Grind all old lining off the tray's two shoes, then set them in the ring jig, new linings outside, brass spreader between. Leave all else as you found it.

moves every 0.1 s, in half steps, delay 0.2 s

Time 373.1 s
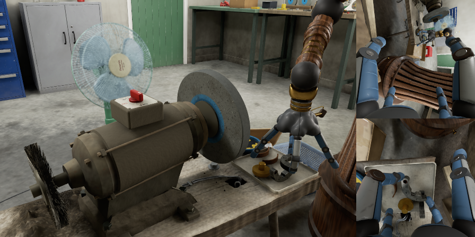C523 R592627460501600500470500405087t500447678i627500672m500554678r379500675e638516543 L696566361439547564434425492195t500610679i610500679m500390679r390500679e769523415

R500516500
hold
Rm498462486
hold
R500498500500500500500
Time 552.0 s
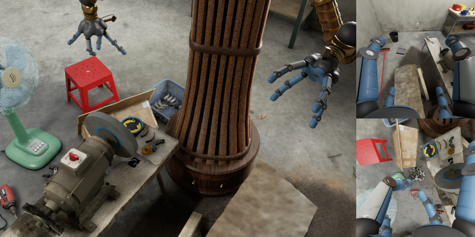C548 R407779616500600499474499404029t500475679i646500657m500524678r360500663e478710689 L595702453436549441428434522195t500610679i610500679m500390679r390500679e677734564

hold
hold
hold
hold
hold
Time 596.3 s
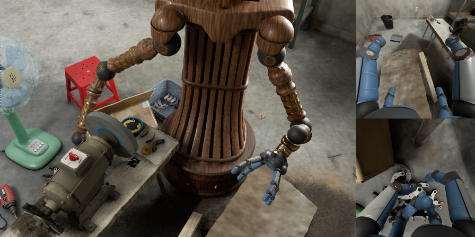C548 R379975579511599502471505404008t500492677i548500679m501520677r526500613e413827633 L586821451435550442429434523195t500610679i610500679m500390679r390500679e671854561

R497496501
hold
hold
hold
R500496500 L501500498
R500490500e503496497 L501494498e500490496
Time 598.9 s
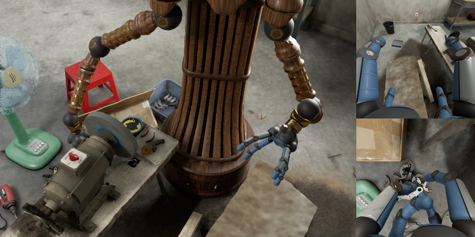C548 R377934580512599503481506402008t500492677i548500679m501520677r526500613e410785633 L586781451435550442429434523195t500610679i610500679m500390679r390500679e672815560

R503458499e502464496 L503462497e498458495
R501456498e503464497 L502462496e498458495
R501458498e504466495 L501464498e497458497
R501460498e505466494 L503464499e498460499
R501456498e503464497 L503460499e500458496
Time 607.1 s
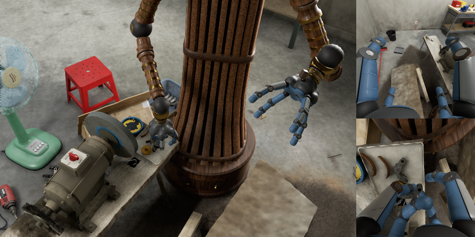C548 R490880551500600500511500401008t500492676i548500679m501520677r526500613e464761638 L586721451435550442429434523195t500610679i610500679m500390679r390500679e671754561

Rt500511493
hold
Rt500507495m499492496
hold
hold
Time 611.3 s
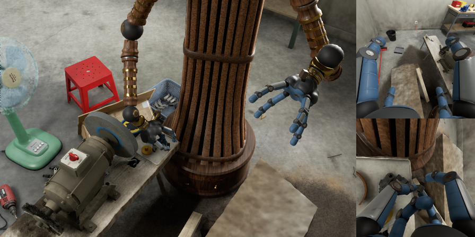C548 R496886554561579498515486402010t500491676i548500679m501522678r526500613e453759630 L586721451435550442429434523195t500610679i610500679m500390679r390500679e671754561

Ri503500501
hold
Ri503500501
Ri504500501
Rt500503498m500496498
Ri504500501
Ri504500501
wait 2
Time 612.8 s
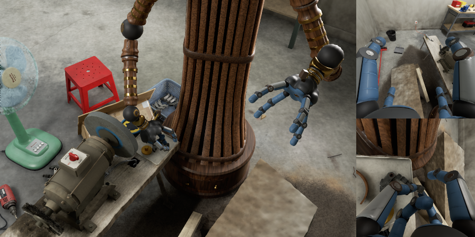C548 R495886554558581496514485402011t500492675i556500681m501523678r526500613e453758632 L586721451435550442429434523195t500610679i610500679m500390679r390500679e671754561

R493502497499504513500
R493502497499504513500
R493502497500504511500
R494504495501504512500
R494504495501504513500e493496506
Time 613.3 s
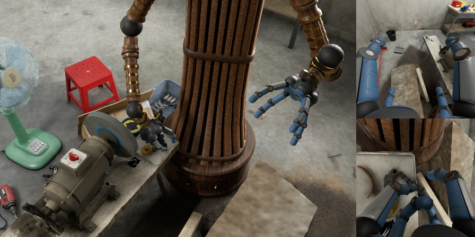C548 R492886554549587493512485402011t500492676i556500681m500523678r526500613e453757636 L586721451435550442429434523195t500610679i610500679m500390679r390500679e671754561

R494506495501504513500
R494506495501504512500
R495506496503504512500
R495508496502502514500
R496510494503502512500
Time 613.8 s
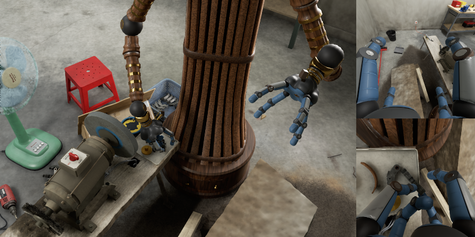C548 R490888553538592493510488401011t500492675i556500681m501523678r526500613e453757636 L586721451435550442429434523195t500610679i610500679m500390679r390500679e671754561

Ri504500501
R499502497501500503500
hold
Rt500502499i504500500
hold
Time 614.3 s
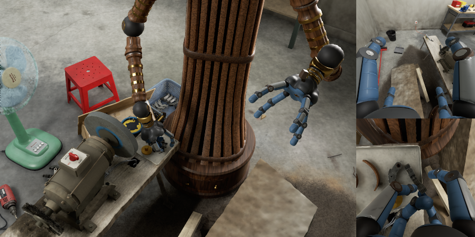C548 R489889552533594494510490401006t500494674i559500682m501520676r526500613e454758636 L586721451435550442429434523195t500610679i610500679m500390679r390500679e671754561

R501504494t500502499i504500500m500497499
R500506489i504500500
R499506487t500502499
R499506488i504500500m501497499
R499504488i504500500m501497498
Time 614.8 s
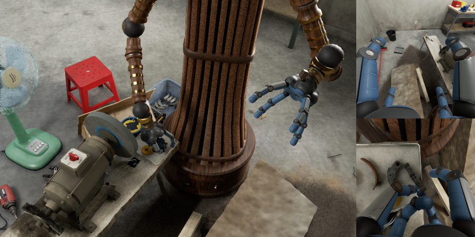C548 R488889550533594494510490401002t500496673i564500682m501518676r526500613e455759634 L586721451435550442429434523195t500610679i610500679m500390679r390500679e671754561

R499504487
Ri504500500
Ri504500500m500498499
hold
R501502498i504500500
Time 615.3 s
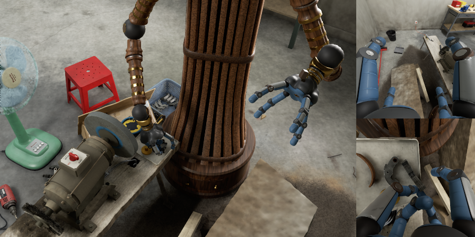C548 R488890548533594494510490401000t500497673i569500682m501515674r526500613e456759633 L586721451435550442429434523195t500610679i610500679m500390679r390500679e671754561

R499502497i504500500
R494502493
R490496489i504500500
R493478490i504500500
R499460497499498502500
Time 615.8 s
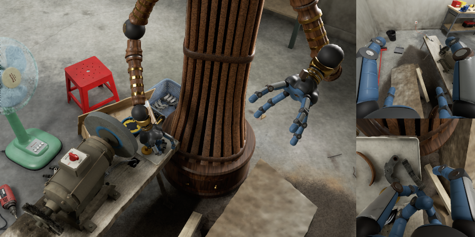C548 R487889547533594494510490401000t500497673i574500682m501515674r526500613e456760632 L586721451435550442429434523195t500610679i610500679m500390679r390500679e671754561

R506452501499492508500i504500500
R517450506499482517500i504500500
R528452510499472528500
R536454514500462535500i504500500
R538456517503458537500i504500500e478494486
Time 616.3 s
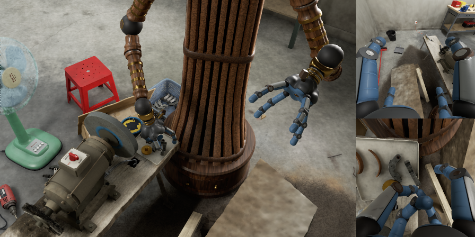C548 R489877548521598496524490403000t500497673i579500682m501515674r526500613e451756637 L586721451435550442429434523195t500610679i610500679m500390679r390500679e671754561

R534462513503464532500
R519480506503480519500i504500500
R508496501i504500500
hold
R501502498i504500500
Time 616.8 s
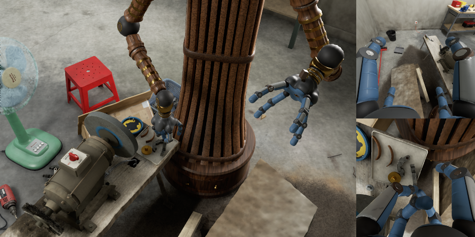C548 R495868551500600499548499412000t500497673i585500682m501515674r526500613e449756633 L586721451435550442429434523195t500610679i610500679m500390679r390500679e671754561

Ri504500499
hold
Ri504500499
Ri504500499
hold
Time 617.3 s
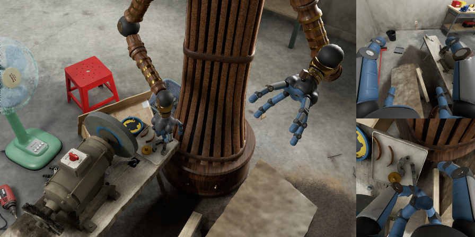C548 R495868551500600500548500412000t500497673i590500681m501515674r526500613e449756633 L586721451435550442429434523195t500610679i610500679m500390679r390500679e671754561

Ri504500499
Ri504500499
hold
Ri504500499
Ri504500499
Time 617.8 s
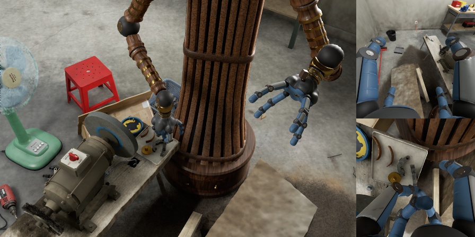C548 R495868551500600500548500412000t500497673i595500680m501515674r526500613e449756633 L586721451435550442429434523195t500610679i610500679m500390679r390500679e671754561

hold
Ri504500499
Rt500501499i504500499
hold
Ri504500499
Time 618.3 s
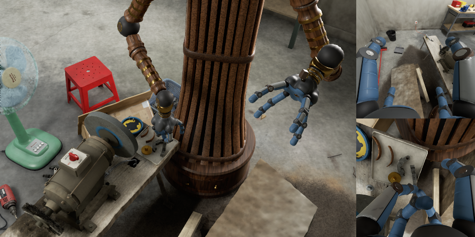C548 R495868551500600500548500412000t500496673i600500679m501515674r526500613e449756633 L586721451435550442429434523195t500610679i610500679m500390679r390500679e671754561

Ri504500499
hold
Rt500493503i515500496m499504505r496500513
R503500499501484503500t500482506i535500485m499510505r446500564
R505496498503462503500t500478505i533500485m499515504r365500565
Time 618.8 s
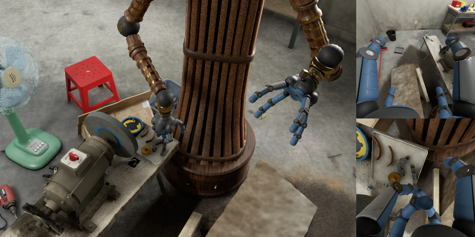C548 R495868551500600500548500412000t500496673i607500678m501515675r525500615e449756633 L586721451435550442429434523195t500610679i610500679m500390679r390500679e671754561

R506492496503452503500t500479502i524500487m499517501r341500531
R505492498503450503500t500479501i511500492m499518500e459486469
R505494498505448504500t500480500i508500494m500519500r441500475e461486465
R503494497505448504500t500478501m500519500
R506496496505450504500t500480501m500520501r490500492
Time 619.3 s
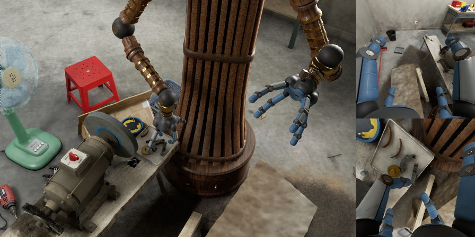C548 R496866551496600502583504444062t500459678i644500659m500541679r363500665e442755625 L586721451435550442429434523195t500610679i610500679m500390679r390500679e671754561

R506496496506450505500t500481500m500519500r492500493
R505496498507450508500t500485500m500516500e472488455
R505498498507452508500
R503500497508452506500
R504500495510452507500r497500497e499500478
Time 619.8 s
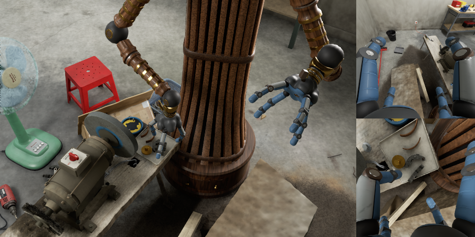C548 R496865551490599504598511484108t500436679i646500658m500564679r356500660e436753612 L586721451435550442429434523195t500610679i610500679m500390679r390500679e671754561

R505500498511452509500e518512499
R507502499511452509500e522514501
R506504496513452510500e522514495
R504506495514452513500e529516498
R506508496514454513500e538520504
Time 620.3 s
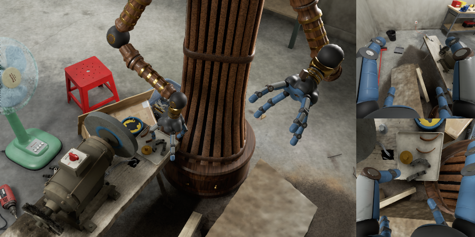C548 R497865551478597508592518536111t500434679i646500658m500565679r356500660e441756608 L586721451435550442429434523195t500610679i610500679m500390679r390500679e671754561

R503510497516456514500e541522507
R503510497519456515500e541520496
R505512498520456518500e545520492
R506516496522458519500e554522496
R504518495524460520500e557522495
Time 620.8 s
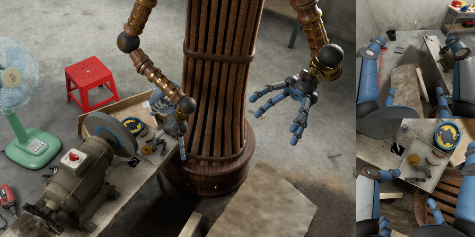C548 R497866551463592511568519570111t500434679i646500658m500565679r356500660e454762606 L586721451435550442429434523195t500610679i610500679m500390679r390500679e671754561

R503518497524462520500e556520492
R503520497526462520500e557518490
R503524497529462519500e563518491
R502526496529464519500e565516492
R499532497528468517500e563512491
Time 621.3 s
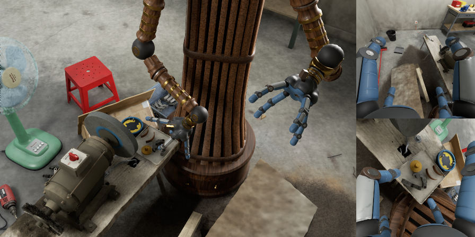C548 R497872550441579516532505595111t500434679i646500658m500565679r356500660e473768603 L586721451435550442429434523195t500610679i610500679m500390679r390500679e671754561

R498540499527474514500e562508493
R497544503516484509500e545506496
R494544504505492504500
R492532503
hold
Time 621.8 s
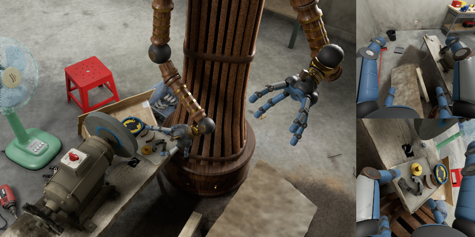C548 R495880551431570517516491598111t500434679i646500658m500565679r356500660e489771601 L586721451435550442429434523195t500610679i610500679m500390679r390500679e671754561

hold
hold
hold
hold
hold
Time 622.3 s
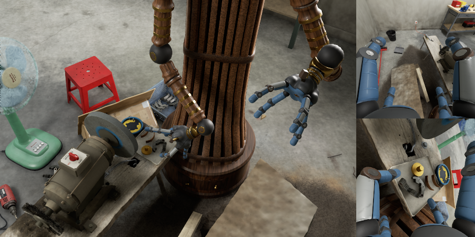C548 R495882551431570517515492598111t500434679i646500658m500565679r356500660e489771601 L586721451435550442429434523195t500610679i610500679m500390679r390500679e671754561

hold
hold
R504518502496502500500
R505532504493502501500
R505534504494502499500
R503530503496500500500
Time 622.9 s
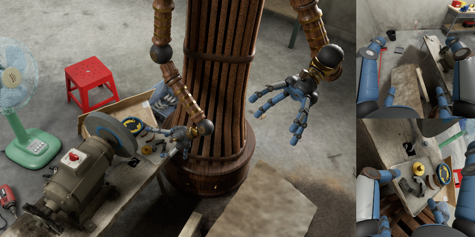C548 R495885552431571515516495598111t500434679i646500658m500565679r356500660e491771601 L586721451435550442429434523195t500610679i610500679m500390679r390500679e671754561

R500530500
R501528498
R501518498
hold
hold
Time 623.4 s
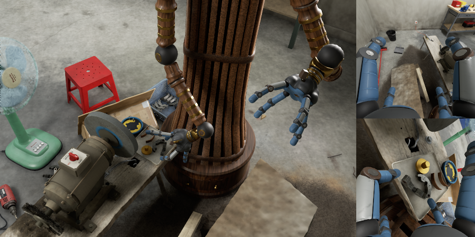C548 R495892553431571514517496599111t500434679i646500658m500565679r356500660e496771599 L586721451435550442429434523195t500610679i610500679m500390679r390500679e671754561

hold
Rt500505500m500495500r498500498
hold
Rt500505500m500495500
Rt500505500m500495500r497500497
Rt500505500m500495500
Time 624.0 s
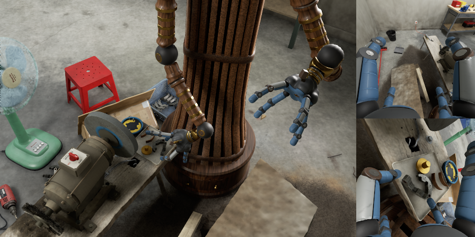C548 R495892553431571514516497599102t500439679i646500658m500561679r358500661e496771599 L586721451435550442429434523195t500610679i610500679m500390679r390500679e671754561

Rt500505500m500495500
Rt500505500m500495500
Rt500505500m500495500
Rt500501500m500498500
Rt500504499i498500502m500493499r498500498
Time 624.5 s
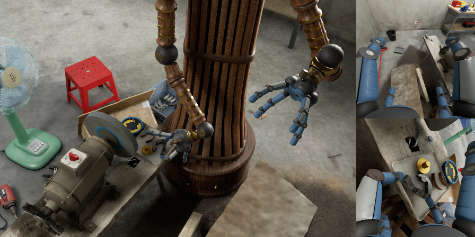C548 R495892553431571514516497599091t500445679i646500658m500556679r358500661e496771599 L586721451435550442429434523195t500610679i610500679m500390679r390500679e671754561

Rt500507498i494500505m500489497r502500501
Rt500508498i493500506m500487497r506500505
Rt500509498i492500506m500486497r507500505
Ri492500506r505500504
Ri492500506r505500503
Rt500509498i492500505r506500504
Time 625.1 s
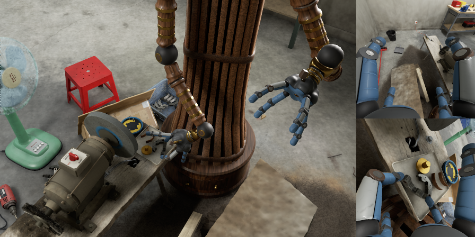C548 R495892553431571514516497599089t500446679i637500665m500554679r367500668e496771599 L586721451435550442429434523195t500610679i610500679m500390679r390500679e671754561

Ri492500505
Ri492500505r506500503
Ri492500505m501487497r504500502
Ri492500505r503500502
Ri494500503r505500502
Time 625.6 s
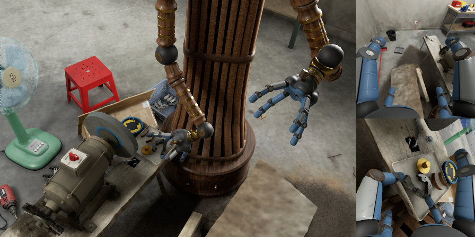C548 R495892553431571514516497599089t500446679i625500673m500554679r375500673e496771599 L586721451435550442429434523195t500610679i610500679m500390679r390500679e671754561

hold
Rr502500501
Ri498500501r504500502
hold
Ri498500501r503500501
Rr502500501
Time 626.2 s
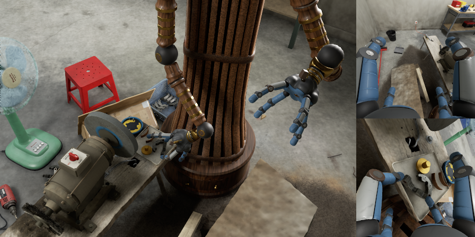C548 R495892553431571514516497599089t500446679i618500676m500554679r380500676e496771599 L586721451435550442429434523195t500610679i610500679m500390679r390500679e671754561

R499494497499502497500
R496476500496504494500
R492472503489508484500t500508498i499500500m500489497r502500500
R490482502484514473500t500506499m500493499r501500500
R488494501482518468500t500506499i499500500
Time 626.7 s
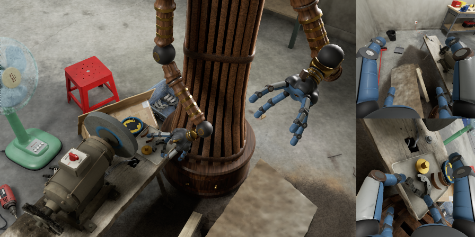C548 R495888553434574513518499598069t500454677i617500677m501543676r383500677e485771602 L586721451435550442429434523195t500610679i610500679m500390679r390500679e671754561

R495500502488512477500t500505500m500495500
hold
R503502499i502500499m500499501r498500499
Ri506500497r494500497
Rt500502501i509500496r491500496
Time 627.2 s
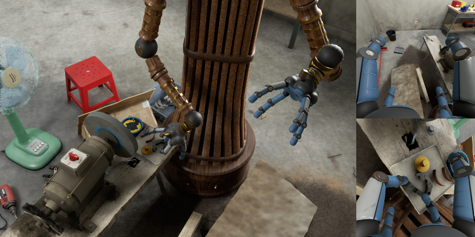C548 R494887553449586510527505596056t500460677i616500677m500536676r384500677e472768608 L586721451435550442429434523195t500610679i610500679m500390679r390500679e671754561

R501502498t500502500i509500495m500499500r491500495
Rt500502500i507500496r493500496
Rt500503500m500498500r495500497
Ri503500498
Rt500502500m500498500
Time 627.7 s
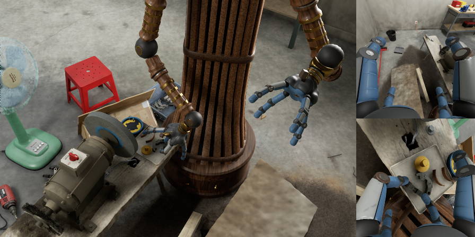C548 R494886553449586510528505596054t500462677i626500672m500536676r374500672e472768608 L586721451435550442429434523195t500610679i610500679m500390679r390500679e671754561

R501500498t500498500i504500498m500502501r497500498
R501496498t500486501i510500494m500515502r490500494
R500494500t500475501i516500489m500527502r486500490
R500492500t500475501i514500489m500528502r485500489
R501492498r493500494
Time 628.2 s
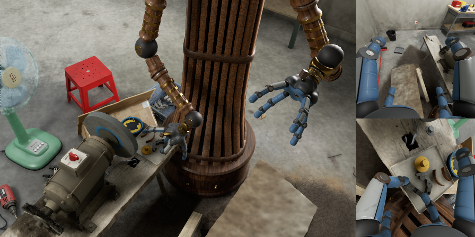C548 R494886553449586510528505596066t500456678i634500667m501542678r365500667e471768608 L586721451435550442429434523195t500610679i610500679m500390679r390500679e671754561

R501492498t500493500
R503492499i504500496r495500496
R503492499
R501492498
R501494498i503500497
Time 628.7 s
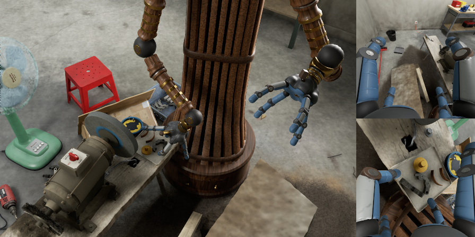C548 R494882553449586510527505596111t500435679i642500661m501565679r355500659e470768609 L586721451435550442429434523195t500610679i610500679m500390679r390500679e671754561

R501496498
hold
Ri503500497
hold
Ri503500497
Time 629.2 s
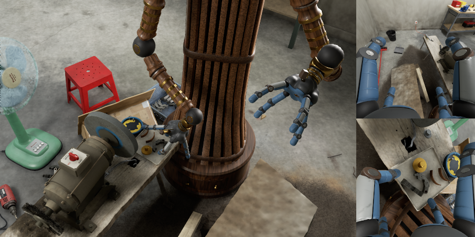C548 R494881553449586510528505596111t500435679i641500662m501565679r354500657e469768609 L586721451435550442429434523195t500610679i610500679m500390679r390500679e671754561

Ri503500497
Ri503500497
Ri503500497
Ri503500497
hold
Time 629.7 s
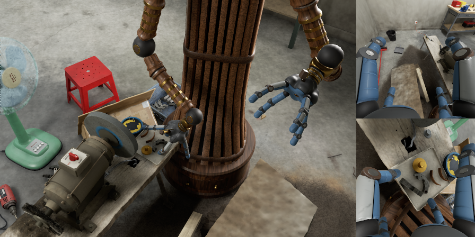C548 R494881553449586510528505596111t500435679i639500664m501565679r354500657e469768609 L586721451435550442429434523195t500610679i610500679m500390679r390500679e671754561

Ri505500496
hold
hold
R501502498501500503500i505500496
R503508497507498510500i505500496
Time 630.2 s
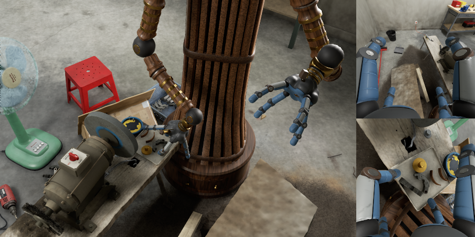C548 R494881553449586510528505596111t500435679i641500662m501565679r354500657e469768609 L586721451435550442429434523195t500610679i610500679m500390679r390500679e671754561

R506516496512494516500
R509520495516492523500
R509520495516494523500i502500498
R507520494513496519500
R506524496510496513500
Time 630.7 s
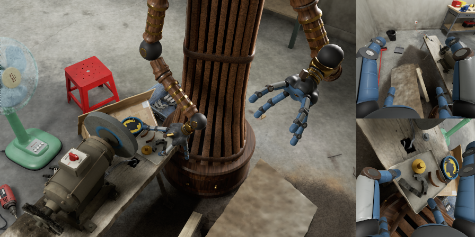C548 R494884553437576517523498597111t500434679i644500659m501565679r354500657e485771603 L586721451435550442429434523195t500610679i610500679m500390679r390500679e671754561

R504526500
R503526499501498503500
R501526498
R502526496
R501516498
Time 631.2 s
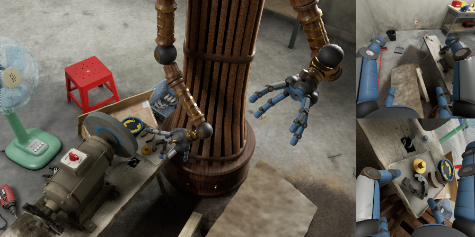C548 R495890553432570520522494597111t500434679i644500659m501565679r354500657e497771599 L586721451435550442429434523195t500610679i610500679m500390679r390500679e671754561

hold
hold
hold
hold
R502504501496500500500
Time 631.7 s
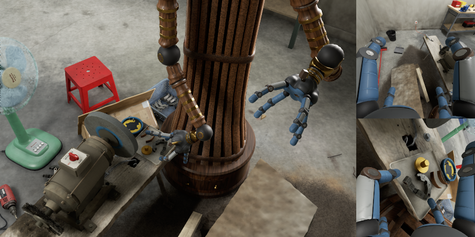C548 R495892553432570519522494597111t500434679i644500659m501565679r354500657e499771598 L586721451435550442429434523195t500610679i610500679m500390679r390500679e671754561

R505504504493502501500
R503504503
hold
hold
hold
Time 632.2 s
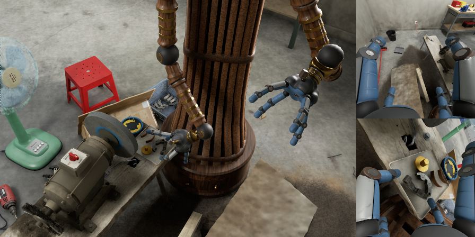C548 R495892554432571517522498597111t500434679i644500659m501565679r354500657e498771599 L586721451435550442429434523195t500610679i610500679m500390679r390500679e671754561

hold
hold
Rt500504500i502500498m499496500
Rt500505500m499495500
Rt500505500m500495500
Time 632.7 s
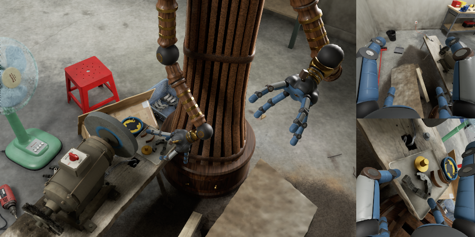C548 R495892554432571517523498597111t500435679i644500659m501565679r354500657e498771599 L586721451435550442429434523195t500610679i610500679m500390679r390500679e671754561

Rt500505500m500494500
Rt500505500m500494500
Rt500505500m500494500
Rt500505500m500494500
Rt500505500m500494500
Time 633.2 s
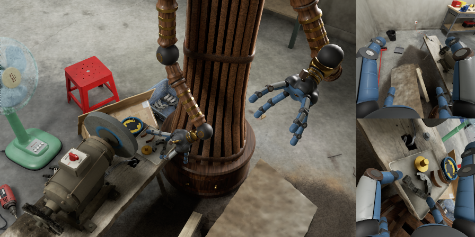C548 R495892554432571517522498597095t500442679i643500660m500557679r354500657e498771599 L586721451435550442429434523195t500610679i610500679m500390679r390500679e671754561

Rt500502500m500497499r501500501
Rt500504499i501500499m500492498r503500503
Rt500507498i497500503m500487496r507500506
Rt500509497i493500506m500487496r508500506
Rt500510497i491500507m501486496r508500507
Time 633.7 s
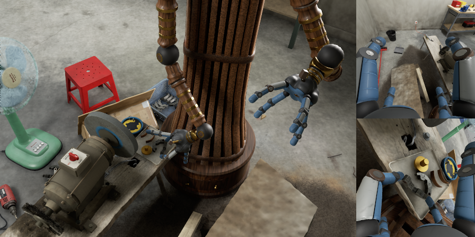C548 R495892554432571517522498597090t500445679i643500661m500555679r355500659e498771599 L586721451435550442429434523195t500610679i610500679m500390679r390500679e671754561

Ri491500507r508500506
Rt500509498i493500505r508500506
Ri495500503r508500506
Rr508500505
Ri497500502
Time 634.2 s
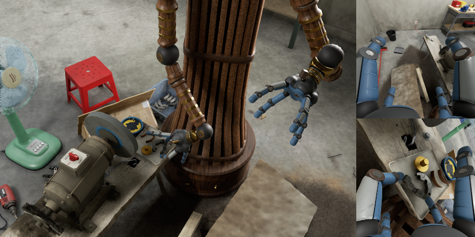C548 R495892554432571517522498597088t500446679i631500669m499554679r368500668e498771599 L586721451435550442429434523195t500610679i610500679m500390679r390500679e671754561

Ri494500503m501487497r502500501
Rr503500502
Ri496500502r504500502
Ri495500502r504500502
Ri495500503
